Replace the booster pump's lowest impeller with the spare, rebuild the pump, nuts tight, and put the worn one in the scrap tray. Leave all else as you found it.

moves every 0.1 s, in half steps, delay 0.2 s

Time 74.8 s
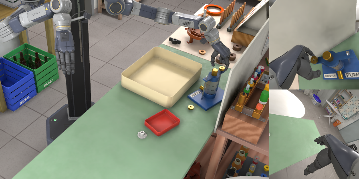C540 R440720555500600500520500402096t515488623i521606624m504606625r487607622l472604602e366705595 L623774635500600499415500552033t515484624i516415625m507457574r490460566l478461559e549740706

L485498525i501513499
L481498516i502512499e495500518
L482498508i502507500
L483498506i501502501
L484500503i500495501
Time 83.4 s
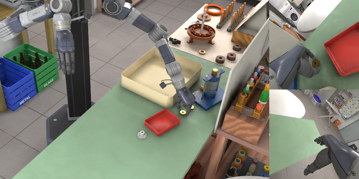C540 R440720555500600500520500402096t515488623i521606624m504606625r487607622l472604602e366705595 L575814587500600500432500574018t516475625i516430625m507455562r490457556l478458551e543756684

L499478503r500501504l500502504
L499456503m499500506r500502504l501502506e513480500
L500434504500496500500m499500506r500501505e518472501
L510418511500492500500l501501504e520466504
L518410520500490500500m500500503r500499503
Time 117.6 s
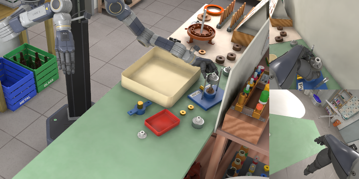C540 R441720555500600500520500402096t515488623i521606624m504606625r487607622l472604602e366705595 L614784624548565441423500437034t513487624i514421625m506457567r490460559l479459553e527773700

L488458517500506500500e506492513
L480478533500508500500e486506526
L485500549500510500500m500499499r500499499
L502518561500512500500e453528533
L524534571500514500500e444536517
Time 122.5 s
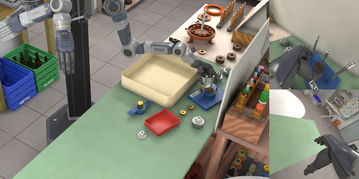C540 R440720555500600500520500402096t515488623i521606624m504606625r487607622l472604602e366705595 L612797630525565428406500467042t515492624i515415625m506457574r490460566l478461560e505786691

Le514492531
Le517490532
Le518488534
Le520484533
Le520482535
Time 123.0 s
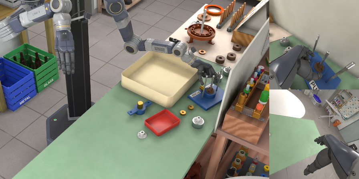C540 R440720555500600500520500402096t515488623i521606624m504606625r487607622l472604602e366705594 L612797630525565428406500467042t515492624i515415625m506457574r490459566l478461560e509784699

Le523480536
Le519484527
hold
hold
L497498499i500501500
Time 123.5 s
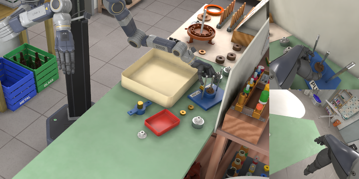C540 R440720555500600500520500402096t515488623i521606624m504606625r487607622l472604602e366705594 L612797630525565428406500467042t515492624i515415625m506457574r490460566l478461560e514780708

L502508490t500492500i500509500e500504487
L506518484t500489500i500512500e500508476
L506520480499502498500t500489500i500511500e502504477
L504518480t500492500i500505500e506500484
L502514486t500498500i500502500
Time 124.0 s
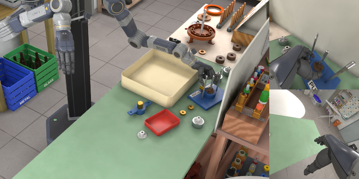C540 R440720555500600500520500402096t515488623i521606624m504606625r487607622l472604602e366705595 L613798629525565428406500467036t515489625i515420625m506457574r490459566l478461560e515780706

L502508490t500498500
L500502496t500496499i500507499
L500500500t500499500i500501500
hold
hold
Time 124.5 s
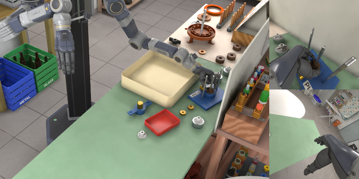C540 R440720555500600500520500402096t515488623i521606624m504606625r487607622l472604602e366705595 L615803624525564427405500468023t515480625i515427625m506457574r490459566l478461560e516780703

Lt500496500i500504500
L496498502t500495500
Lt500495500i500505500
Lt500495500i500505500
Lt500495500i500505500
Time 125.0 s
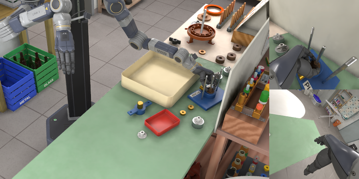C540 R440720555500600500520500402096t515488623i521606624m504606625r487607622l472604602e366705595 L615803624525564427405500468016t515475625i516432625m506457574r490459566l478461560e516780703

Lt500495500i500505500
Lt500495500i500505500
Lt500499500i500502500
Lt500492497i501509497m500500499r500500499l501500499
Lt500491497i501510497m500500498r500500498l501500498
Lt501488497i502512497m500500497r500500497l500500497
Lt501487497i502513496m500500497
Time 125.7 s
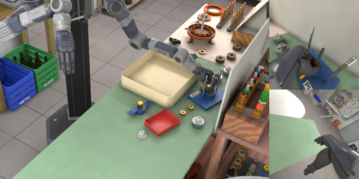C540 R440720555500600500520500402096t515488623i521606624m504606625r487607622l472604602e366705594 L615803624525564427405500468007t515469624i515439625m506457574r490460565l479461559e516780703

Lt501486497i502514496m500500497r500499498
Lt501485496i502515495l500499499
Lt501484495i503516494
Lt501483495i503517494r500500499
Lt501482494i503518493m500500499l501500499
Lt501481494i503519493
Lt502480493i504520492
Lt502479492i504521492r500500499
Lt502478492i504522491m500500499
Lt501477491i502523490
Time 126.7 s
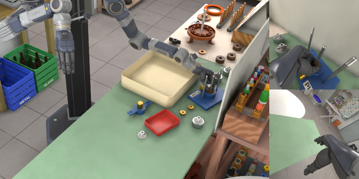C540 R440720555500600500520500402096t515488623i521606624m504606625r487607622l472604602e366705594 L615803624525564427405500468006t515468625i516439626m507456569r490459561l479460555e516780703

Lt502476491i502524490l500500499
L497490499t502475491i502526489m500500499
L496484502t503474490i505526489r499499499
L496476502t503474489i505528487
L496468502t504473489
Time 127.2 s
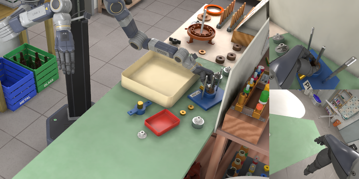C540 R440720555500600500520500402096t515488623i521606624m504606625r487607622l472604602e366705595 L615803624525564428405500468005t515467624i515439626m507456568r490459560l479460554e516780703

L497456503t506472488i505530486m500500499r500500499
L497446503t509472488i504531485
L497438503t511471487i504532484l500499499e519486507
L497444503t512469486e520486506
L496464506t513468485i506533483e512492503
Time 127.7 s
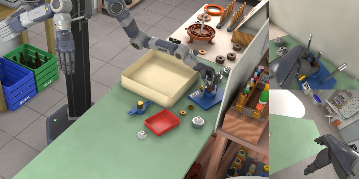C540 R441720555500600500520500402096t515488623i521606624m504606625r487607622l472604602e366705595 L614796624525564428405500468004t510466624i517439626m507456567r490458559l479460554e517779703

Le506496499
L497492503t512466484i507535482m500499499r500499499
hold
Lt510464482i508536481l501500499
L497484503t510463481i508536480m500500499r500500499
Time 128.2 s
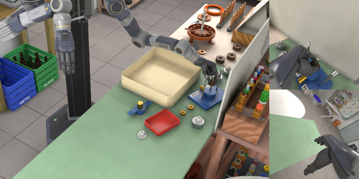C540 R441720555500600500520500402096t515488623i521606624m504606625r487607622l472604602e366705595 L614789624525564428405500468004t513467624i515439626m507456566r490458559l478459553e520778704

L497472503t510464482m500500498r500500498l500500498
L496464502t509466483i507534482
L496464502t509467485i507532484m500500498r500499498l500499499
L497464503t508469485
L497466503t508469486i506531485
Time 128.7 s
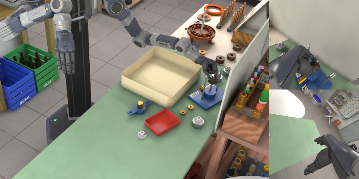C540 R441720555500600500520500402096t515488623i521606624m504606625r487607622l472604602e366705595 L615786624525564428405500468005t515467624i515439626m507455564r490458557l478459552e521777704

L496466502t507470486i506530485
L496466502e517486503
L497464503t507471487i506530486e518486505
L495470504i506529486e514490502
L496484502t503472488e508494498
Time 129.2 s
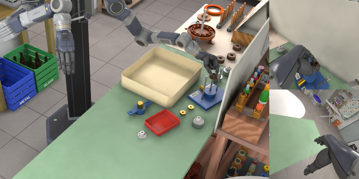C540 R441720555500600500520500402096t515488623i521606624m504606625r487607622l472604602e366705595 L615777624525564427405501468005t516467624i515439626m507455563r490457556l478458551e524774705

L498502501t499472488e504498498
hold
Lt497472488
L496494502t497474489i506528487
L492474497t496476491i505525489
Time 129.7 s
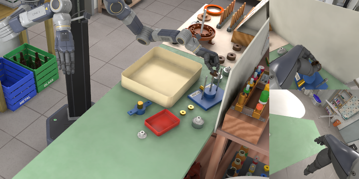C540 R440720555500600500520500402096t515488623i521606624m504606625r487607622l472604602e366705595 L615773624525564427405500468004t522467624i515440626m507455563r490457556l478458551e526773705

L484454490501500502500t497478492i505524490
L464456470503500501500t497479492i504523490
L444470451503500501500t499479492i504522491e514494478
L432488439503500501500t500480493i504521492e507500472
L428504434503502501500e499506465
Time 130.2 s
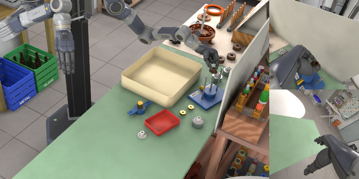C540 R440720555500600500520500402096t515488623i521606624m504606625r487607622l472604602e366705595 L611766621525565428405500468005t517468624i515440626m507455563r490457556l478458551e529771703

L425514433503502501500t502481493i504520492e494510463
L425518433503502501500e495508460
L426518435503502501500t502481494e496506458
L426518435504502500500i501520492e497504455
L426520435t503481494e500500452
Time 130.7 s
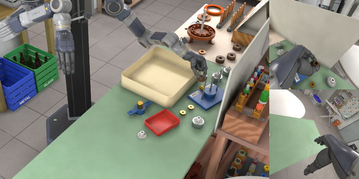C540 R440720555500600500520500402096t515488623i521606624m504606625r487607622l472604602e366705594 L591768602523567430405500469006t515468624i518440626m507455563r490457556l478458551e528773694

L425520433503500501500e501498449
L425518433503502501500e499494445
L426518435503502501500e498492444
L427522437503502501500i503518493e495492441
L429528438503502501500e492492440
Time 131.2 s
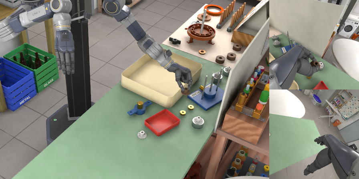C540 R440720555500600500520500402096t515488623i521606624m504606625r487607622l472604602e366705594 L571774583522569432405500470006t515469624i516440625m507455563r490457556l478458551e528773681

L436542442503500501500e486494447
L441556448503500501500e481498454
L454572462503502501500e478504471
L469580475503502501500e477510484
L482572489e481510493
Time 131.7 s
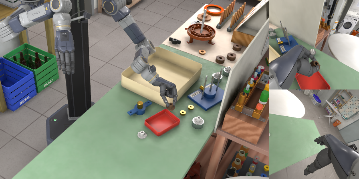C540 R440720555500600500520500402096t515488623i521606624m504606625r487607622l472604602e366705595 L552785566521572433405500470006t515468624i516440625m507455563r490457556l478458551e524772667

L492554497
L496528500
hold
L499498503503500501500
hold
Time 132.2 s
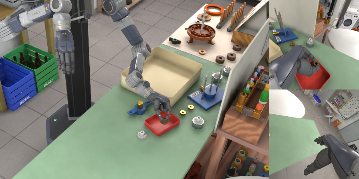C540 R440720555500600500520500402096t515488623i521606624m504606625r487607622l472604602e366705595 L548801562520573434404500471006t515468624i516440625m507455563r490457556l478458551e520774665

L501498502500500500500
hold
L499502503
L499518503
L499534503
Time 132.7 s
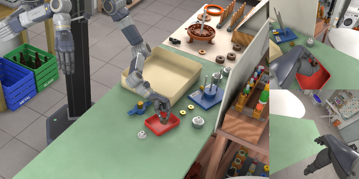C540 R440720555500600500520500402096t515488623i521606624m504606625r487607622l472604602e366705595 L548802562520573435404500471006t515468624i516440625m507455563r490457556l478458551e520774665

L498538501
L498532501
L499522503
L497514503
L497508503
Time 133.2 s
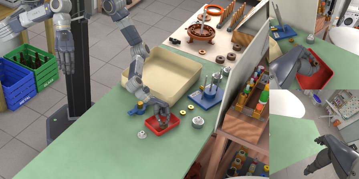C540 R440720555500600500520500402096t515488623i521606624m504606625r487607622l472604602e366705595 L548810562520573435404500471006t515468624i516440625m507455563r490457556l478458551e518776666

hold
L498502501
hold
Lt501485495i503514495
Lt500495499i501505499
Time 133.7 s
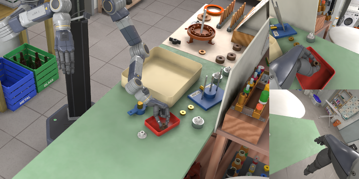C540 R440720555500600500520500402096t515488623i521606624m504606625r487607622l472604602e366705595 L548812562520573435404500471006t516469624i516440625m507455563r490457556l478458551e517776666

L499500503t500501500i500499500
Lt500502500i499498500
Lt500503500i499497500
Lt500504500i499496500
L500494500t499507500i499492500m500501505r500502503l501502502
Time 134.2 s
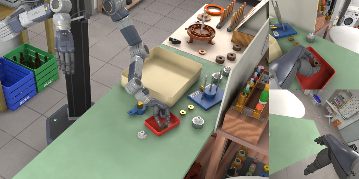C540 R440720555500600500520500402096t515488623i521606624m504606625r487607622l472604602e366705595 L548812562520573435404500471009t517471625i516438626m507455563r490457556l478458551e517776666

L498482501t499505500m500501504r500503504l500501503
L496470502i500496500m500501508r500502506l501502506e511492495
L482458499497494499500r500501503l500501504e507490486
L461450496495488498500m499499504r500500502e495492471
L430460491494484496500m499500502r500500502l500500502e480492456
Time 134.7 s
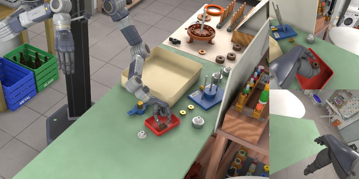C540 R440720555500600500520500402096t515488623i521606624m504606625r487607622l472604602e366705595 L548809562520573435404500471019t516477625i515430626m507457568r490460560l478460554e519775666

L401478486494482496500m500500502e464492442
L389492485491480495500m500500502r500500502l500500502e452488434
L397500486491480495500m500500502r500500502e447486434
L420508489494484496500r500500502
L446516492495488498500r500500502l501500501
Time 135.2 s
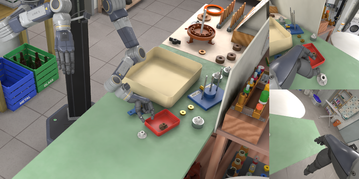C540 R440720555500600500520500402096t515488623i521606624m504606625r487607622l472604602e366705595 L524801559534567434411500455019t516477625i515430626m506457573r490460564l478460558e511773653

L482524484496490500500
L507532477497492499500
L510522484
L503506497500498500500
hold
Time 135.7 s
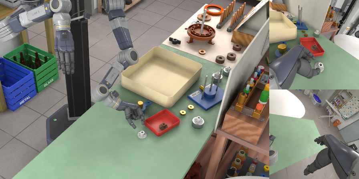C540 R440720555500600500520500402096t515488623i521606624m504606625r487607622l472604602e366705595 L517807554542564436416500445019t516477625i515430626m506457574r490460566l479460560e501770643

hold
hold
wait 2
L503500503
hold
hold
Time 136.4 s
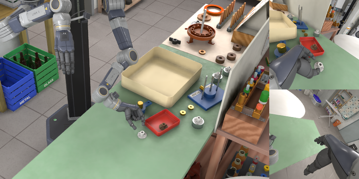C540 R440720555500600500520500402096t515488623i521606624m504606625r487607622l472604602e366705595 L517807553542564436417500445019t516477625i515430626m506457574r490460566l479460560e501770642

hold
L506506493
L510516484
L511518482
L510516484
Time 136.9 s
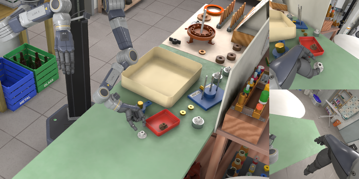C540 R440720555500600500520500402096t515488623i521606624m504606625r487607622l472604602e366705595 L518809552542564436417500445019t516477625i515430626m506457574r490460566l479460560e500770641

L510512489
L507508492
L503504497
hold
hold
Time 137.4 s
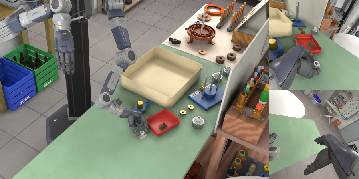C540 R440720555500600500520500402096t515488623i521606624m504606625r487607622l472604602e366705595 L521813548543564436417500445019t516477625i515430626m506457574r490460566l479460560e498767638

hold
Lt499494500i500507500
hold
Lt499494500i500507500
Lt500494500i501507500
Lt501496499i501506499
Lt501489497i502513496m500500498r500500498l500500498
